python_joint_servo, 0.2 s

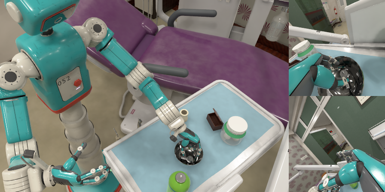R joints 42 23 10 95 90 -68 50, 415 -138 1168, 1 100 9, 100 -2 4, 63, tips 10 -8 81, 14 69 82, 3 70 83, -8 70 80, -19 69 68. L joints 50 19 -35 69 11 -63 81, 509 136 922, 34 -36 -87, -73 -69 0, 20, tips 10 -11 82, 10 -52 83, 4 -29 49, -6 -26 43, -14 -26 39. Torso joints 401. Camera 661 -236 1650, -45 47 -76, 72 70 0
right.servo_j([0.732, 0.401, 0.181, 1.665, 1.562, -1.181, 0.873])
right.gripper.move(0.063)
right.move_thumb(0.010, -0.008, 0.081)
right.move_index(0.014, 0.069, 0.082)
right.move_middle(0.003, 0.070, 0.083)
right.move_ring(-0.008, 0.070, 0.080)
right.move_little(-0.019, 0.069, 0.068)
left.servo_j([0.866, 0.325, -0.611, 1.203, 0.185, -1.094, 1.420])
left.gripper.move(0.020)
left.move_thumb(0.010, -0.011, 0.082)
left.move_index(0.010, -0.052, 0.083)
left.move_middle(0.004, -0.029, 0.049)
left.move_ring(-0.006, -0.026, 0.043)
left.move_little(-0.014, -0.026, 0.039)
torso.move(0.401)

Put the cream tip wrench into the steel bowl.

right.servo_j([0.731, 0.401, 0.182, 1.667, 1.562, -1.181, 0.874])
left.servo_j([0.794, 0.413, -0.559, 1.440, 0.187, -1.219, 1.470])
left.gripper.move(0.032)
left.move_thumb(0.010, -0.002, 0.082)
left.move_index(0.009, -0.059, 0.083)
